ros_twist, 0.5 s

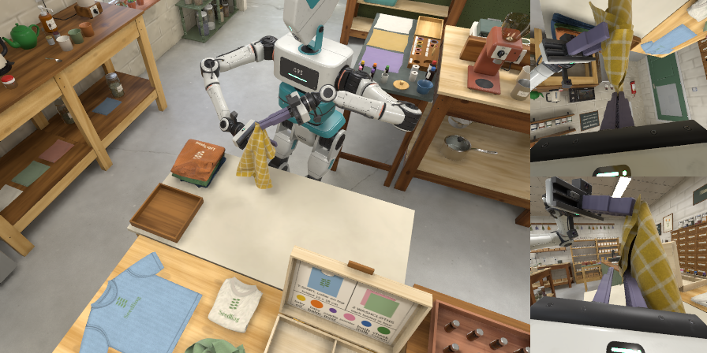R 492 121 1070, 6 99 14, 97 -3 -24, 24. L 521 100 1194, 74 -56 -37, 61 79 0, 3. Base. Camera 1256 697 2018, -50 -40 -76, -62 78 0

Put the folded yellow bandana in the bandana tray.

right_twist: {linear: {x: 0.000, y: 0.000, z: 0.000}, angular: {x: 0.00, y: 0.00, z: 0.00}}
right_gripper: {position: 0.008}
left_twist: {linear: {x: 0.000, y: 0.000, z: 0.000}, angular: {x: 0.00, y: 0.00, z: 0.00}}
left_gripper: {position: 0.004}
cmd_vel: {linear: {x: 0.000, y: 0.000}, angular: {z: 0.000}}
